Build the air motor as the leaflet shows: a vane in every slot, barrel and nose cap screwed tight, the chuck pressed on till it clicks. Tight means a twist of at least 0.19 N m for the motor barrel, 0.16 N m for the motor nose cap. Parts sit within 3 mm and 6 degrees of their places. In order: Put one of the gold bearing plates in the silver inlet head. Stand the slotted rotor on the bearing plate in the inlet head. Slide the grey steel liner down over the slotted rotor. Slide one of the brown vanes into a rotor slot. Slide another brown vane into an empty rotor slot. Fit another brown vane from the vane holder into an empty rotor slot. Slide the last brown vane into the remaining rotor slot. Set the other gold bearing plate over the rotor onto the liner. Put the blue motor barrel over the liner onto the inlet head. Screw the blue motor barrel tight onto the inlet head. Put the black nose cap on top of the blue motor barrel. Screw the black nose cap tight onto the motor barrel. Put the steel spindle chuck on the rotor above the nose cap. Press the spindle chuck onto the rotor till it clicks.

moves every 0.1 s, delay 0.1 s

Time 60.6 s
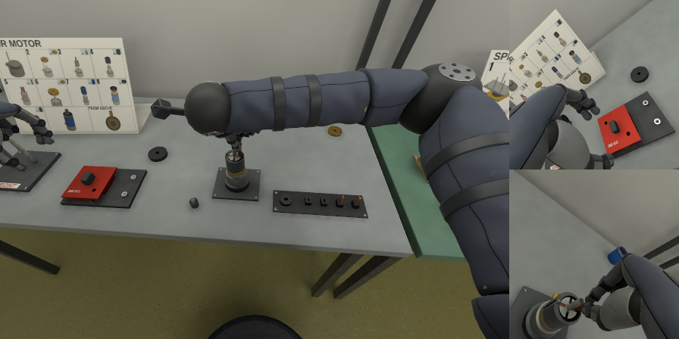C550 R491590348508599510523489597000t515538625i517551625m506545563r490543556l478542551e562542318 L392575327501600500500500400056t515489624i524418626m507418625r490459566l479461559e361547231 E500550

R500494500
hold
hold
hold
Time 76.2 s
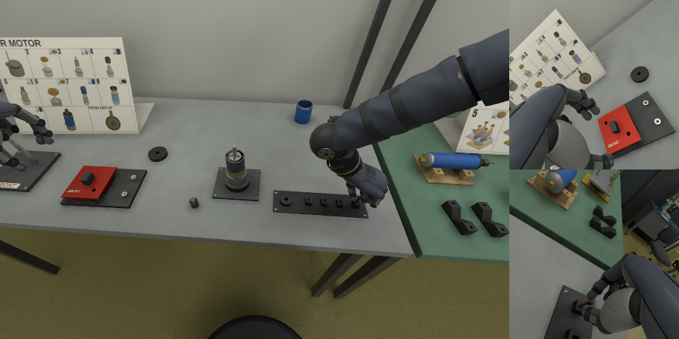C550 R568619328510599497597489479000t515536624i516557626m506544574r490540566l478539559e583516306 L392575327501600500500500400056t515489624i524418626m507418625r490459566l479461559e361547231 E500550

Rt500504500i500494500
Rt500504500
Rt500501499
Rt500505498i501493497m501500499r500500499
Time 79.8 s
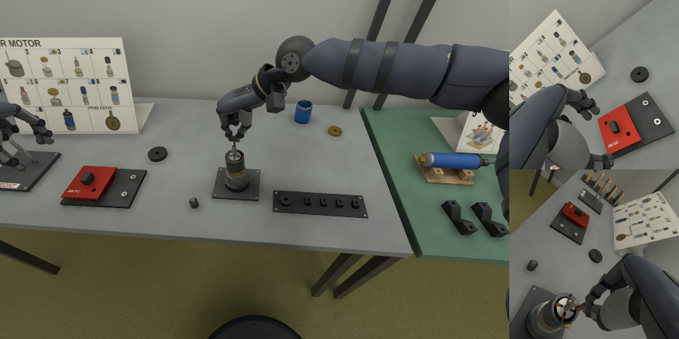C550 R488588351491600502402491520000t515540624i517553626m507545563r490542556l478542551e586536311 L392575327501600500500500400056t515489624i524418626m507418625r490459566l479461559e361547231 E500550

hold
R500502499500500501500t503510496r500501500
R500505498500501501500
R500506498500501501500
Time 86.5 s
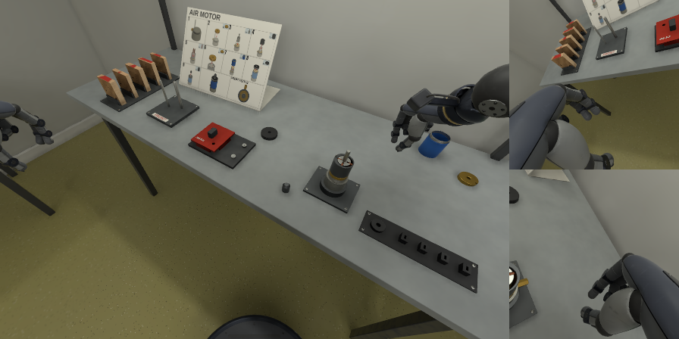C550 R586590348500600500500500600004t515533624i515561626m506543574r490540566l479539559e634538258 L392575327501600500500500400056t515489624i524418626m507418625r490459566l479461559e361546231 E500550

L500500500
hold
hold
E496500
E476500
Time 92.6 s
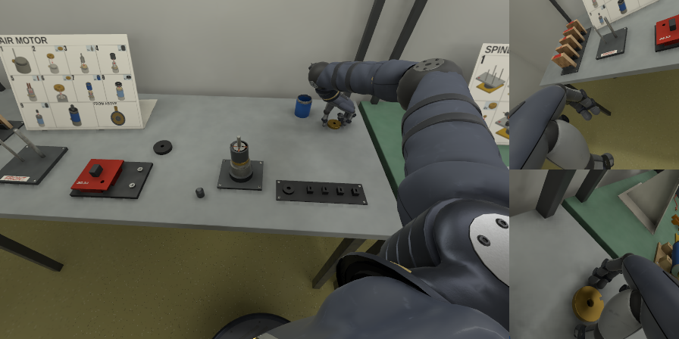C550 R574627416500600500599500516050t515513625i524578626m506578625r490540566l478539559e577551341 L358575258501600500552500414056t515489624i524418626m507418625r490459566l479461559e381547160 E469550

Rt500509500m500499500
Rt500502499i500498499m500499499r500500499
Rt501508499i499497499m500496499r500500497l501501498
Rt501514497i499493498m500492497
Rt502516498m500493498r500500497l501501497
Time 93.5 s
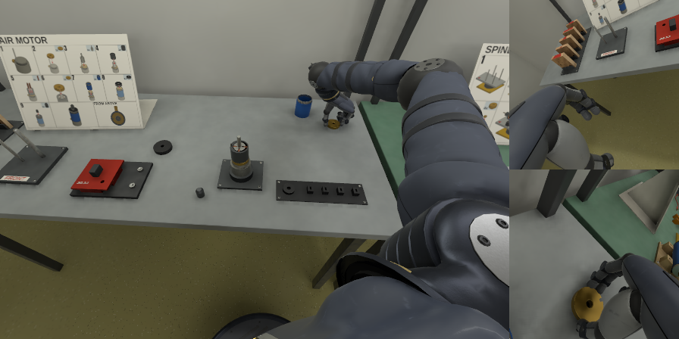C550 R574626415500600500599500516042t515516624i524573626m507573625r490540561l479540555e577550340 L358575258501600500552500414056t515489624i524418626m507418625r490459566l479461559e381547160 E469550

R496466497500494500500l500501498e512481495
R491452492500488500500r500501497l500501498e521477490
R481449485500476500500e531479483
R473456480500465500500l500501498e537486477
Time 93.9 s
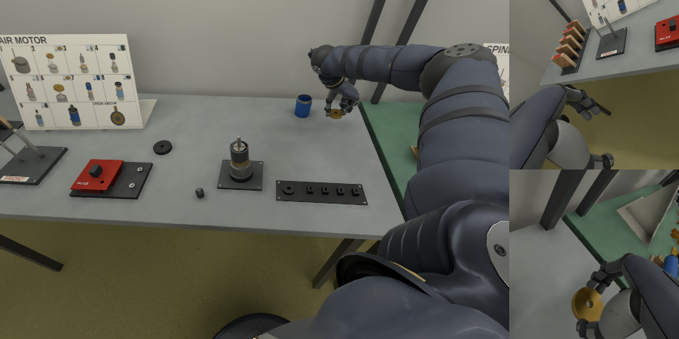C550 R570609412500600500594500535042t515516624i524573626m507573625r490541558l478541553e586542335 L358575258501600500552500414056t515489624i524418626m507418625r490459566l479461559e381547160 E469550

R468469477499459500500e536493475
R466481476499457500500m499491498r500501499e531500477
R465488476500456500500
R465490475500456501500
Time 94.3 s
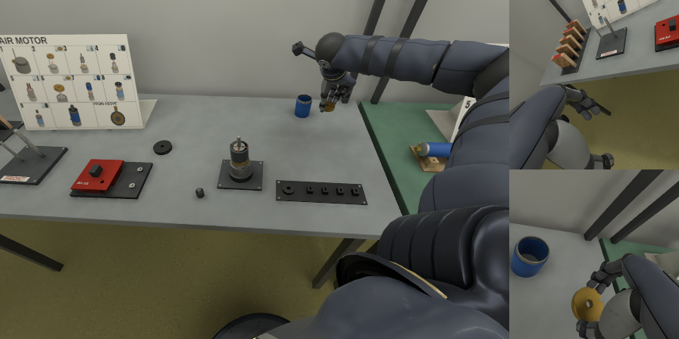C550 R555599402501600500555499584042t515516624i523573626m506573625r490542557l478541551e600541325 L358575258501600500552500414056t515489624i524418626m507418625r490459566l479461559e381547160 E469550

R465491475499456501500r499501499
R466491475499456501500
R466491476500456500500
R465491476500456501500
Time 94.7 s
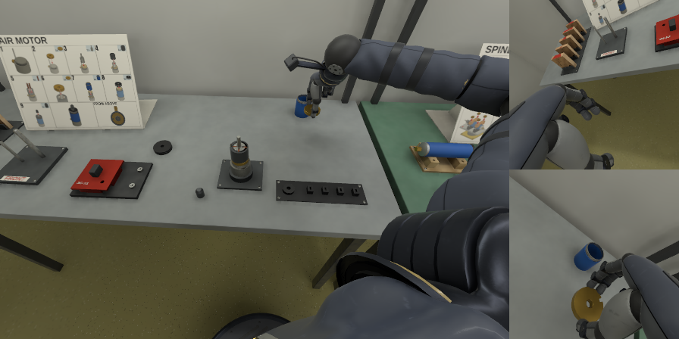C550 R541595392501600500492500600042t515516624i523573626m506573625r490542556l478542551e607545318 L358575258501600500552500414056t515489624i524418626m507418625r490459566l479461559e381547160 E469550

R465491476499456501500
R465491476499456501500
R465490476499456501500e496493503
R465491476499456501500
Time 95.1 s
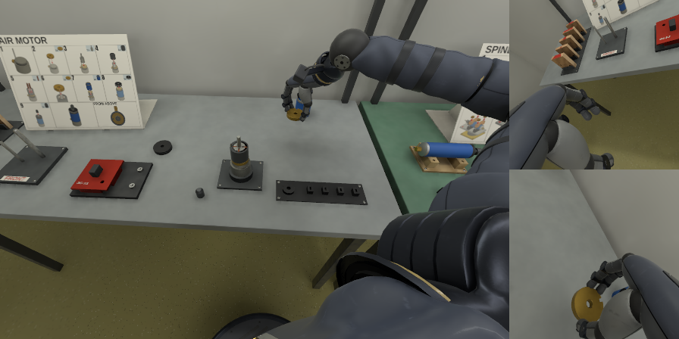C550 R526592381501600500433501574042t515516624i523573626m506573625r490542556l478542551e608545318 L358575258501600500552500414056t515489624i524418626m507418625r490459566l479461559e381547160 E469550

R465490476499456501500
R466491476499456501500
R465490476499456501500
R465491476499456500500
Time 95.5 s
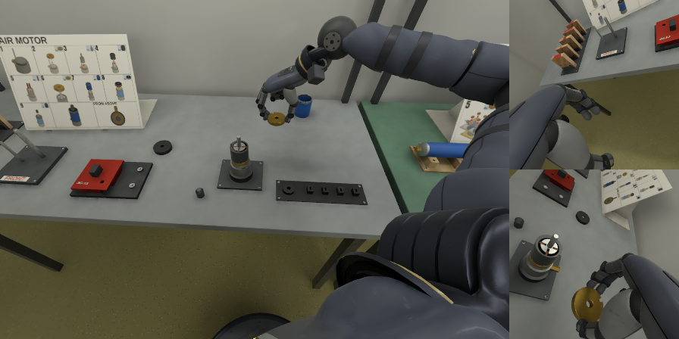C550 R511588370501600501402501518042t515516624i523573626m506573625r490542556l478542551e601541325 L358575258501600500552500414056t515489624i524418626m507418625r490459566l479461559e381547160 E469550

R464491476499456500500e464486526
R465492476499456501500e461487525
R467495477499459501500t500518497r500501500e460492523
R471499480499464500500e460495520
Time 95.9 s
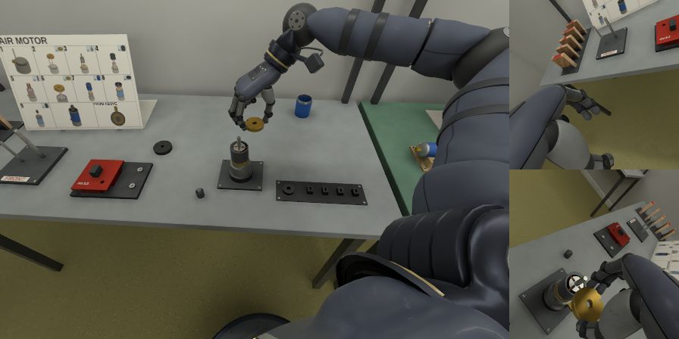C550 R496585360500600501411500455042t515516624i523573626m506573625r490542556l478542551e585536335 L358576258501600500552500414056t515489624i524418626m507418625r490459566l479461559e381546160 E469550

R480504486499475500500
R489506492500485500500
R496505496
hold
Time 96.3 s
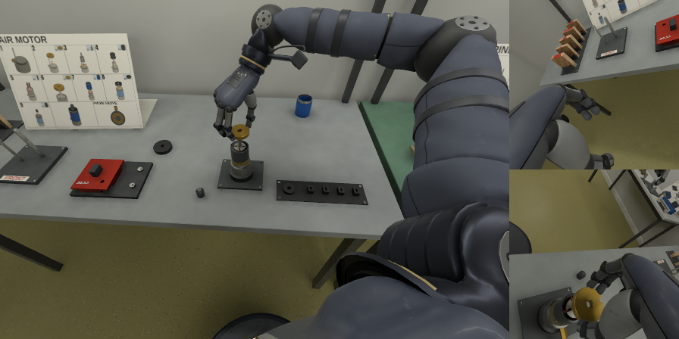C550 R490587356500600500426501433042t514516624i523573626m506573625r490543556l478542551e576535340 L358575258501600500552500414056t515489624i524418626m507418625r490459566l479461559e381547160 E469550

R501500500500500501500
hold
hold
hold
R500501499500499501500
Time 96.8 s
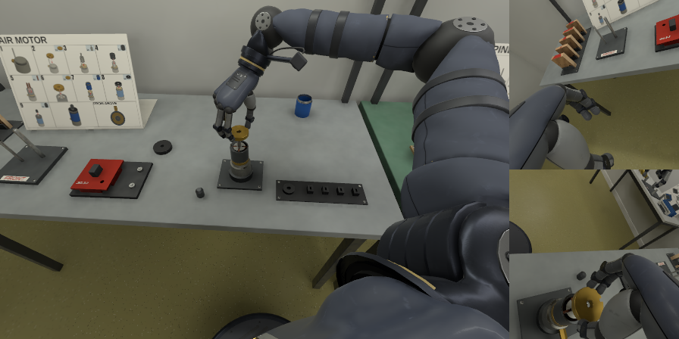C550 R490587356500600500426500433042t514516624i523573626m506573625r490543556l478542551e576536339 L358575258501600500552500414056t515489624i524418626m507418625r490459566l479461559e381547160 E469550

R500502499500498501500
R499502499500498501500
R499502500
R500503500500499501500
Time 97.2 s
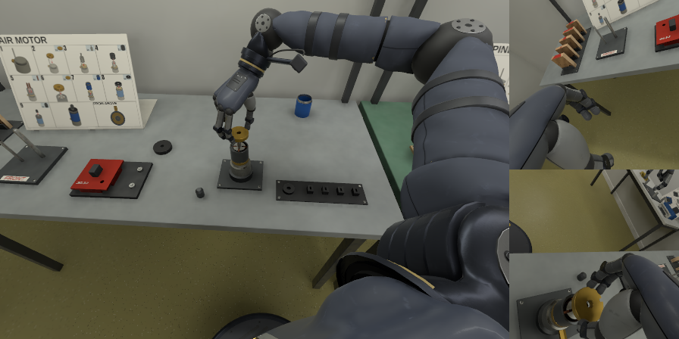C550 R490588356498600500427499431042t514516624i523573626m506573625r490543556l478542551e576537340 L358575258501600500552500414056t515489624i524418626m507418625r490459566l479461559e381547160 E469550

R500504500
R500503499
R500502499
hold
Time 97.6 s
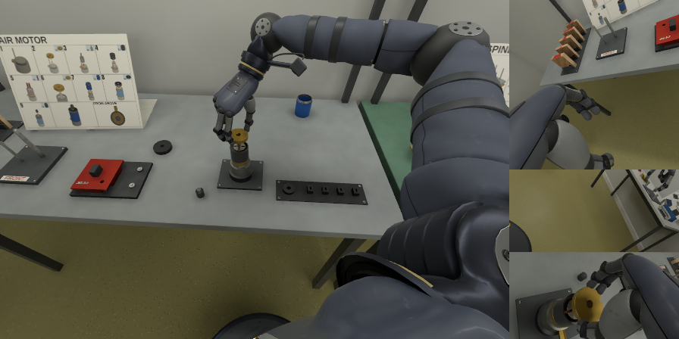C550 R490589356497600500428498431042t514516624i523573626m506573625r490543556l478542551e576537340 L358575258501600500552500414056t515489624i524418626m507418625r490459566l479461559e381547160 E469550

R500500500
hold
hold
R500502500
R501506500
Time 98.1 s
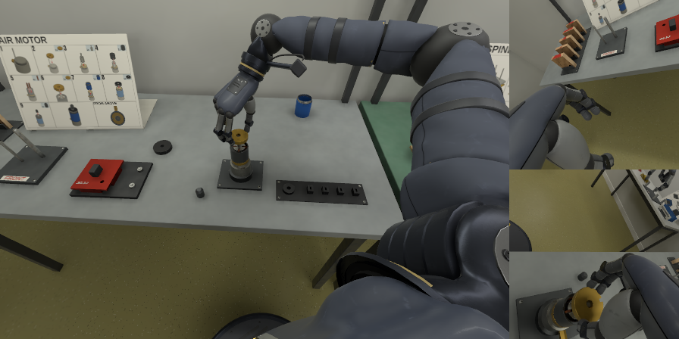C550 R490590356497600500428498431042t514516624i523573626m506573625r490543556l478542551e576538340 L358575258501600500552500414056t515489624i524418626m507418625r490459566l479461559e381547160 E469550

R501512500
R500515500
R500513500
R500508499e500500500
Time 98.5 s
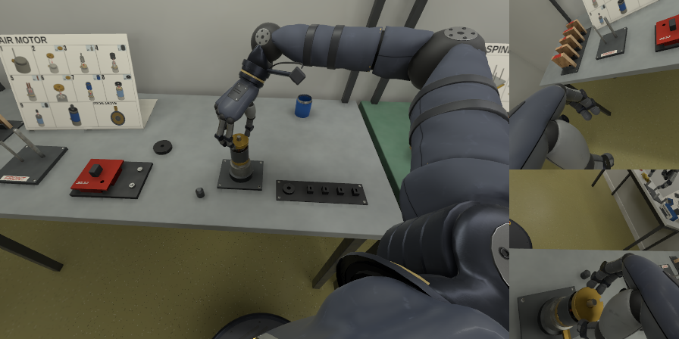C550 R490595356498600500428498431042t514516624i523573626m506573625r490543556l478542551e576540340 L358575258501600500552500414056t515489624i524418626m507418625r490459566l479461559e381547160 E469550

R500503499
hold
R500500500
hold
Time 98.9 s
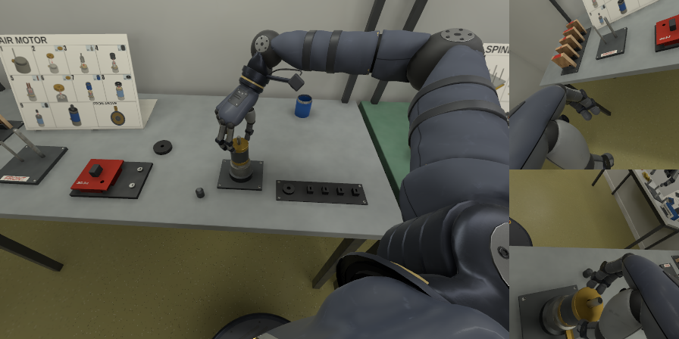C550 R490597356497600500428498431042t514516624i523573626m506573625r490543556l478542551e576540340 L358575258501600500552500414056t515489624i524418626m507418625r490459566l479461559e381547160 E469550

Rt501513498i500493499m500493498
Rt500504500i500498500m500498500
R500499500t500499500i500501500m500501500
Rt500498500i499502500m500502500
R500497500t500497500i500503500m500503500
R500491500t500496500i500504500m500504500
R502483501500502500500t500489500i500513500m500513500r500498503l500499501
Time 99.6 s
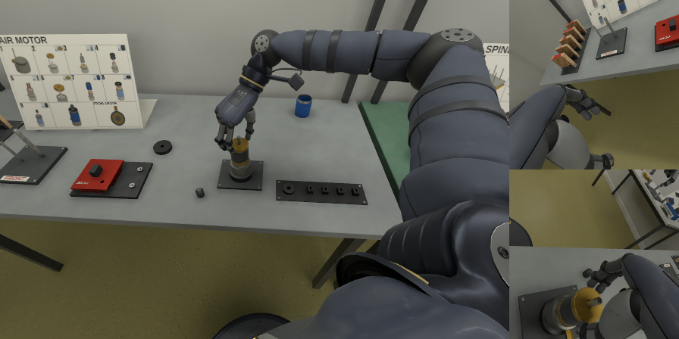C550 R490596356497600500428498431048t514513624i523576626m506576626r490543556l478542551e576539340 L358575258501600500552500414056t515489624i524418626m507418625r490459566l479461559e381547160 E469550

R507472509500508500500t501491500i500514500m500514500r500497504l501498505
R514464519500516500500r500498506l500499504e516488491
R525472534499528500500l500499503e524491487
R535486547498539500500l500500502e530498484
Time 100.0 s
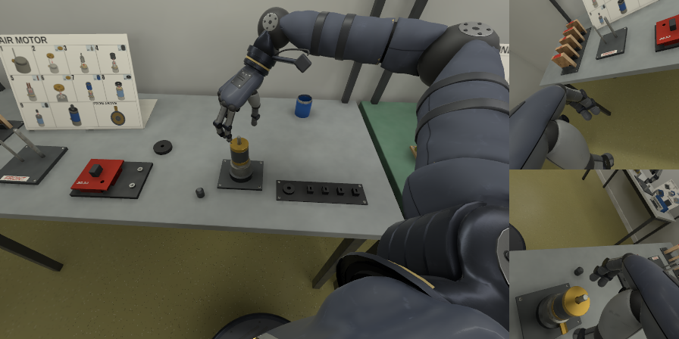C550 R494584362497600501417498444071t515504624i524590626m506590626r490540561l478540555e582535337 L358575258501600500552500414056t515489624i524418626m507418625r490459566l479461559e381547160 E469550

R540496553499543499500r500500502
R539498553499544499500r500500502l501500502
R538500553499544499500r500500502
R538500553500544499500r500500502l500500502e514499490
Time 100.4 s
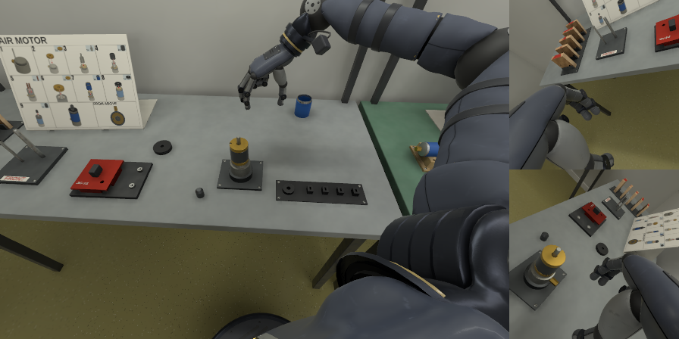C550 R511581384498600499400498505072t515503624i524590626m506591626r490540564l478540557e592537331 L358575258501600500552500414056t515489624i524418626m507418625r490459566l479461559e381546160 E469550

R538500553501545499500r500500502l500500502e509496493
R538500553501545499500e503495497
R539500554500544499500e496494501
R539501554500544499500
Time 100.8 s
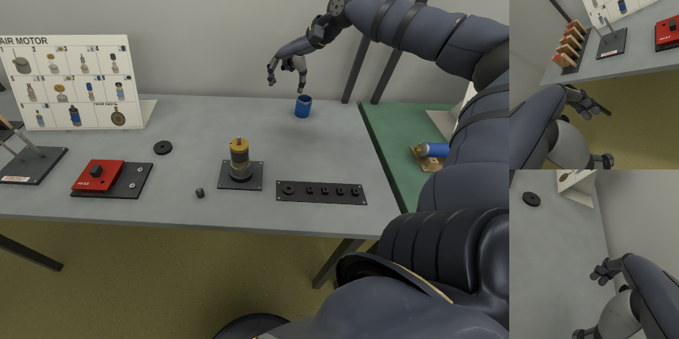C550 R527582407499600499425500566072t515503624i524590626m506591626r490540566l478539559e594535329 L358576258501600500552500414056t515489624i524418626m507418625r490459566l479461559e381547160 E469550

R538505553501544499500
R535512550501542498500
R528526541501533498500
R519537529501523498500e481516514
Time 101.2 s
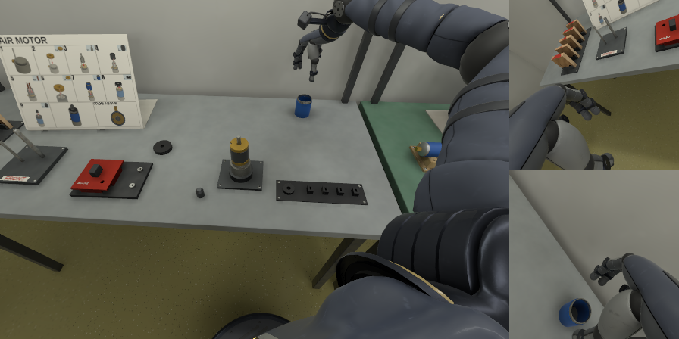C550 R544585428499600499477500597072t515503624i524590626m506591626r490540566l478540559e585534335 L358575258501600500552500414056t515489624i524418626m507418625r490459566l479461559e381547160 E469550

R510535515501513499500
R503524505
R500511500
R499504499
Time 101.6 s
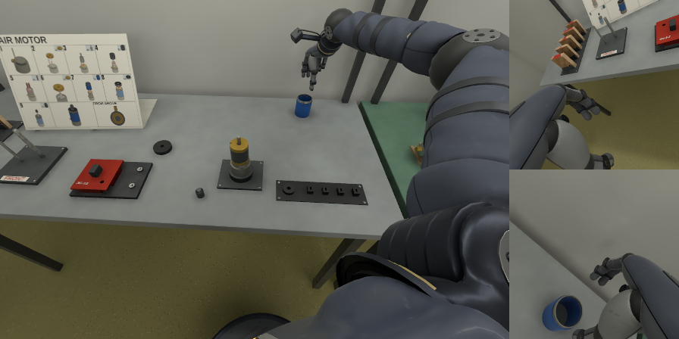C550 R548597434499600500493500600072t515503624i524590626m506591626r490540566l478540559e583539337 L358575258501600500552500414056t515489624i524418626m507418625r490459566l479461559e381546159 E469550

hold
hold
R500505500
R500511499
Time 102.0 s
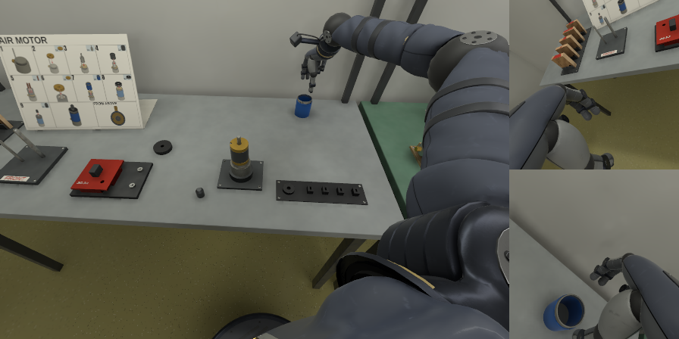C550 R547598434500600500493500600072t515503624i524590626m506591626r490540566l478540559e583540337 L358575258501600500552500414056t515489624i524418626m507418625r490459566l479461559e381547160 E469550

R499521498
R498529499
R499532499
R500529500
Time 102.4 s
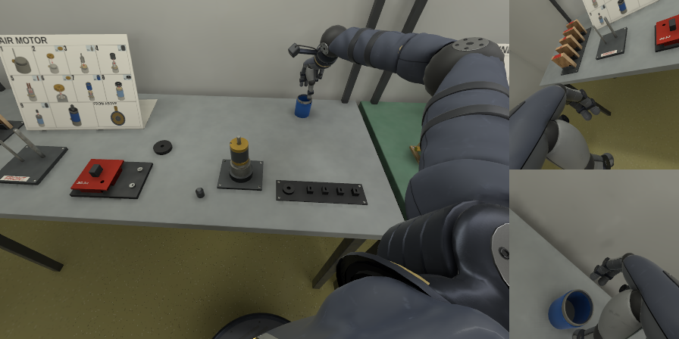C550 R547608433500600500493500600072t515503624i524590626m506591626r490540566l478540559e582544338 L358575258501600500552500414056t515489624i524418626m507418625r490459566l479461559e381547160 E469550

R500522500
R500514499
R500507499
R500502500
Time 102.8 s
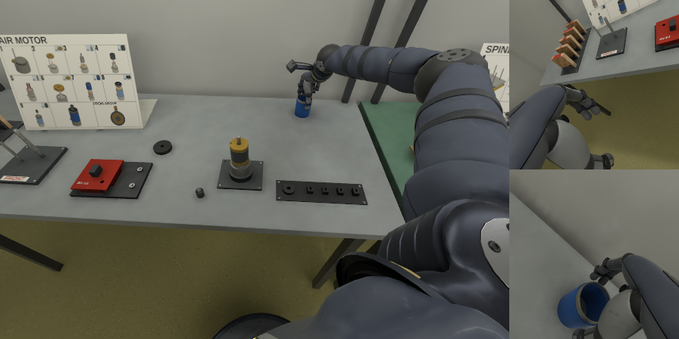C550 R547616433500600500493500600072t515503624i524590626m506591626r490540566l478540559e581546338 L358575258501600500552500414056t515489624i524418626m507418625r490459566l479461559e381547160 E469550

hold
hold
Rt500504500i500498500m501496500
Rt500512500i500490500m501488500
Rt500512500i500490500
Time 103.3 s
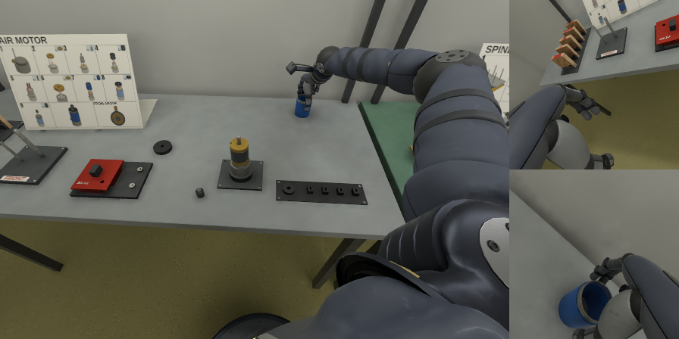C550 R547617433500600500493500600069t515505624i523589626m506589626r490540566l478540559e581546338 L358575258501600500552500414056t515489624i524418626m507418625r490459566l479461559e381547160 E469550

Rt500511500i500490500m500489500
Rt500498500i500496500m500499500
Rt500499500i500500499m500498499
Rt500508499i500497499m499495498r500500499l501500499
Rt501518498i499494499m499491498r500500497l501500497
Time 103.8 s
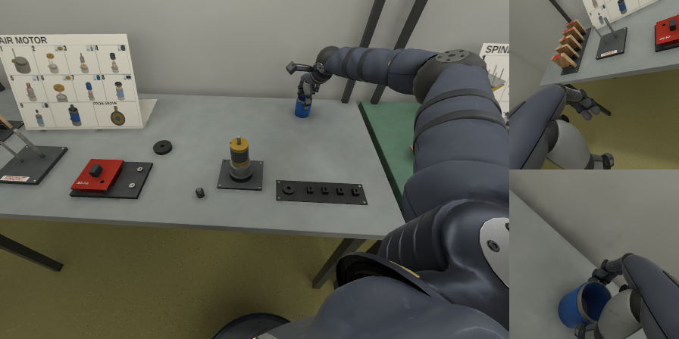C550 R547616433500600500493500600055t515511625i524580625m507580626r490540566l478540559e581546338 L358575258501600500552500414056t515489624i524418626m507418625r490459566l479461559e381547160 E469550

Rt501523496i499490499m499490497
Rm500489498r500500497
R500498500t501522496i499488498m500487497r500500497l501500498
R500492500i499488499l501500498
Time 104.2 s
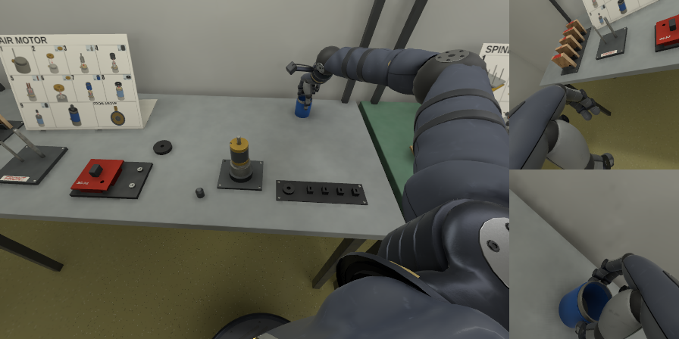C550 R547617433500600500493500600051t515514624i523579625m506580625r490540563l479540557e581546338 L358575258501600500552500414056t515489624i524418626m507418625r490459566l479461559e381547160 E469550

R499484499r500500497l500500498e501491500
R498470497499498500500r500500497l500500498
R495457493499495499500
R489449484500490500500r500501497l500501498
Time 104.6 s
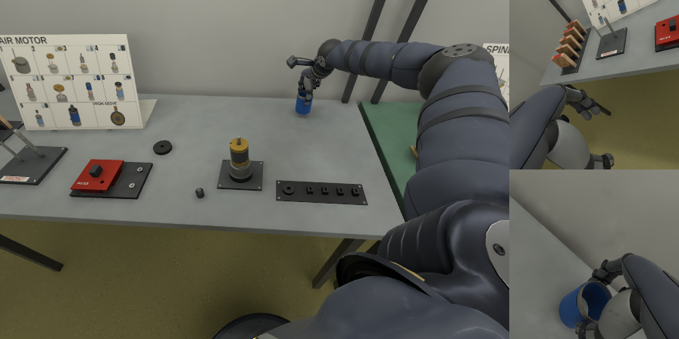C550 R546608432500600500491500600051t515513624i523578625m506579625r490540559l479540554e583542337 L358575258501600500552500414056t515489624i524418626m507418625r490459566l479461559e381546159 E469550

R482450474500484500500
R475461463500476500500e522490485
R468473455500471500500r500501499l500501499e520496487
R464482451499468500500e517500488
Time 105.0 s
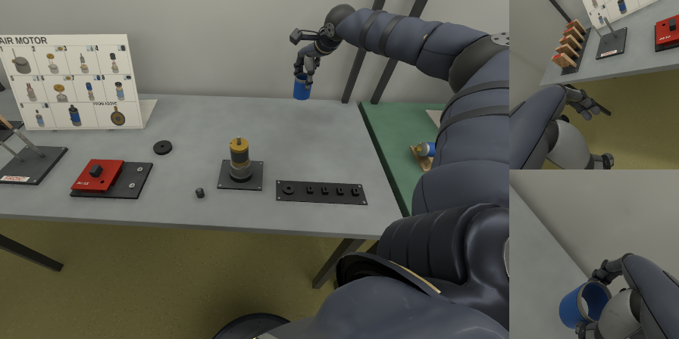C550 R537589420500600501464500593051t515513624i523578625m506579625r490541557l478541552e593538331 L358575258501600500552500414056t515489624i524418626m507418625r490459566l479461559e381546160 E469550

R463485450499466500500e512500491
R463487449499466500500r500501499l500501499
R463487449499466500500
R463488449499466500500
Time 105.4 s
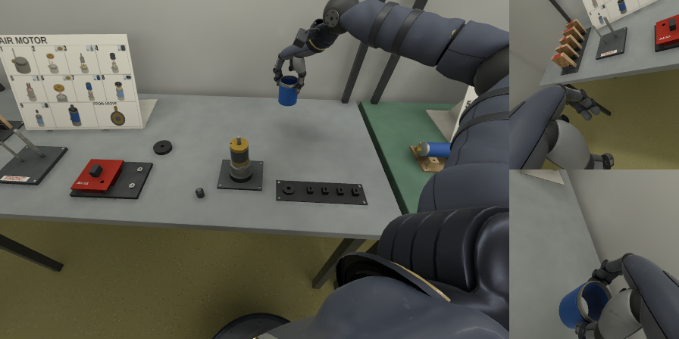C550 R522582399501600501424500565051t515513624i523578625m506579625r490542556l478542551e597538328 L358575258501600500552500414056t515489624i524418626m507418625r490459566l479461559e381546160 E469550

R463488449499466501500
R462487449499467501500e491495506
R462487449499467500500e487492508
R463489450499467500500e482491511
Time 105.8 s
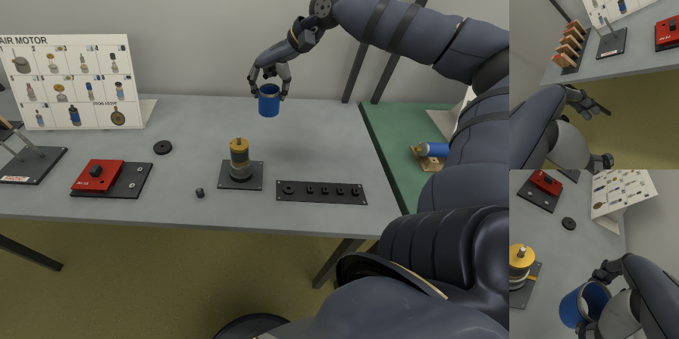C550 R506577377501600501402500522051t515513624i523578625m506579625r490542556l478542551e593536330 L358575258501600500552500414056t515489624i524418626m507418625r490459566l479461559e381547160 E469550

R465493453499468500500e479491512
R471505460499473500500
R478516469498480500500t500523496r499501500
R487520483498489500500
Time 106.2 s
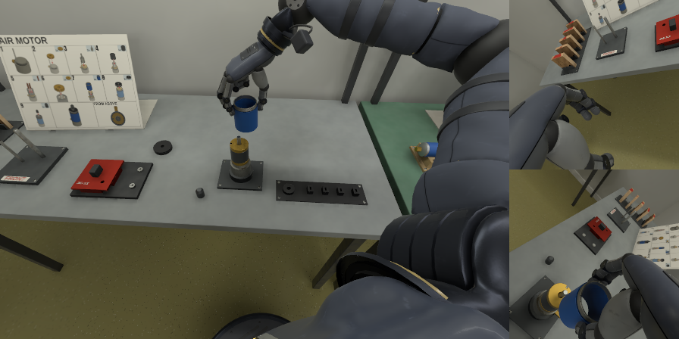C550 R493576359501600501402501479051t515513624i523578625m506579625r490542556l478542551e586535335 L358576258501600500552500414056t515489624i524418626m507418625r490459566l479461559e381546160 E469550

R495517494
R500510499500499501500
R501503500500500501500
hold
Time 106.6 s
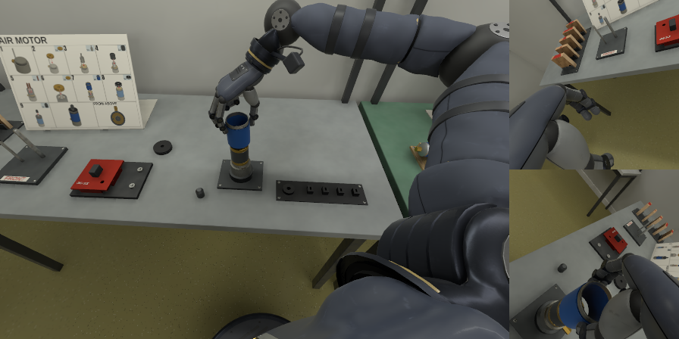C550 R490582356500600500404500472051t514513624i523578625m506579625r490543556l478542551e585536335 L358575258501600500552500414056t515489624i524418626m507418625r490459566l479461559e381546160 E469550

hold
R500502499499500500500
R500504499
R500505499499500500500
